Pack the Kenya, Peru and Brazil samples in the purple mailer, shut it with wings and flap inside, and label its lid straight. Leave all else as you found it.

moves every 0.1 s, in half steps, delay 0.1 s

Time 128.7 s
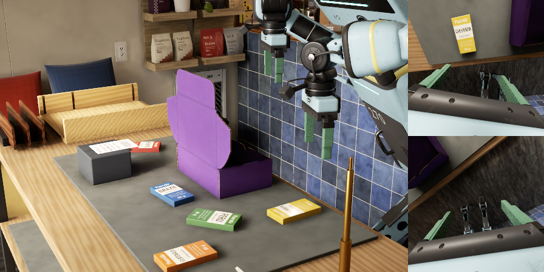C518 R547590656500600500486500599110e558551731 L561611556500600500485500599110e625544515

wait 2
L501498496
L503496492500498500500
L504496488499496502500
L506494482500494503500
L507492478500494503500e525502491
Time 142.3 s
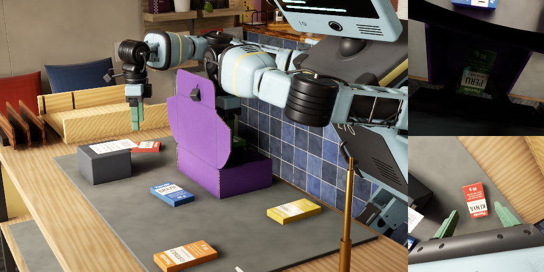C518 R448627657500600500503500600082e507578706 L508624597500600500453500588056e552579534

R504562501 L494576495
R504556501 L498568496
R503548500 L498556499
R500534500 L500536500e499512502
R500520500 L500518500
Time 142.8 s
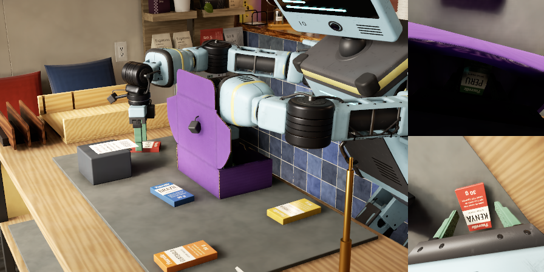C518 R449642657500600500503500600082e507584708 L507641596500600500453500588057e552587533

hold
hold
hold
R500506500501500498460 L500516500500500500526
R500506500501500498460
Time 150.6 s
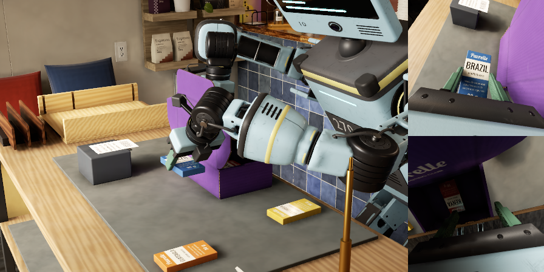C518 R502611625489599495458500591082e510565705 L488616544466574558586500550056e579596496

R485474620494506513500 L584496413500494500500e589502442
R483474622494506513500 L601498442500486500500e611500440
R483474622496506512500 L612502474498478499500e624496445
R484476612497504510500 L609504507500468497500
R485478600497504510500 L596502530501458498500
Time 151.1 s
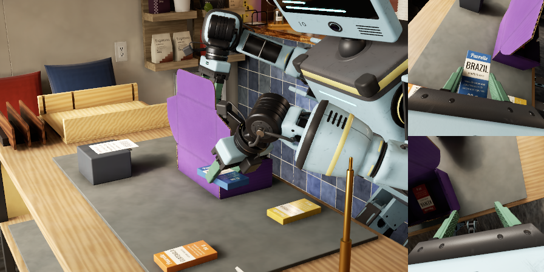C518 R498605654478597491462500592082e526572735 L511616531458574552579501562056e609596482

R487484581497504508500 L579502549501454498500
R491488559498504506500 L563502562501454498500
R493492541499502504500 L548502571501454498500
R496494522500502503500 L527504579501454498500
R497498508 L506504586500454500500e399518522
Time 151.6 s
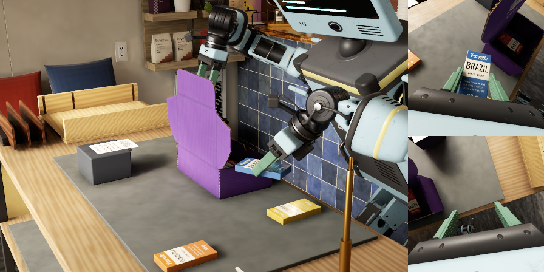C518 R496601672471595489464500593082e535578746 L529616546441574530546500589056e616594480

L485502587500452500500
L464500588503448500500e337480565
L447500593503446500500e334430588
L441500598500444500500e341400615
Re500502500 L441502598500444500500e360400639
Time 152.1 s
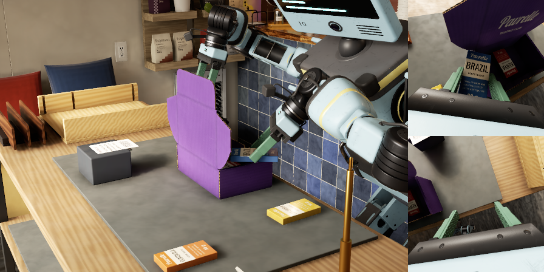C518 R495601672471595489465500594082e535578746 L521617571433574501501500600056e575584500

L441502598500444500500e382434654
Re503494502 L447502593501448498500e409466652
L459502578501458498500e441466627
L472502555502470501500e471458592
L486502527502486501500e490474545
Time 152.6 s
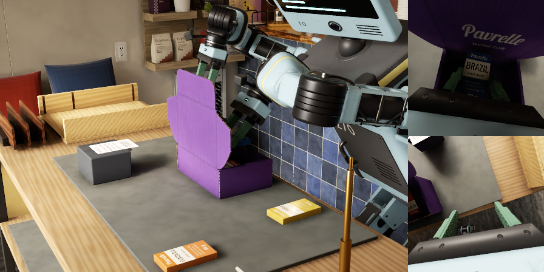C518 R495601672471595489465500594082e535577746 L508617594440574470456501590056e554570536

hold
hold
L501500498500500500500
L500500500
hold
